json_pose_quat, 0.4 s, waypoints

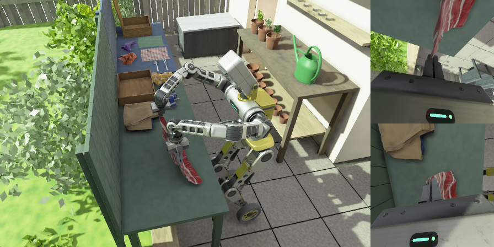R 534 -178 1043, 0 -38 -93, -100 0 0, 2. L 535 239 1044, 0 37 -93, -100 0 0, 2. Base. Camera 769 1112 2112, -22 -71 -66, -95 32 -3
{"right": {"position": [0.534, -0.178, 1.043], "rotation": [0.136, 0.693, -0.695, 0.136], "gripper": 0.002}, "left": {"position": [0.535, 0.239, 1.044], "rotation": [0.134, -0.695, 0.693, 0.136], "gripper": 0.002}, "base": [0.000, 0.000, 0.000]}

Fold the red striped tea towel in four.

{"right": {"position": [0.536, -0.141, 1.048], "rotation": [0.119, 0.690, -0.698, 0.149], "gripper": 0.000}, "left": {"position": [0.536, 0.275, 1.049], "rotation": [0.150, -0.699, 0.688, 0.120], "gripper": 0.000}, "base": [0.000, 0.000, -0.001]}
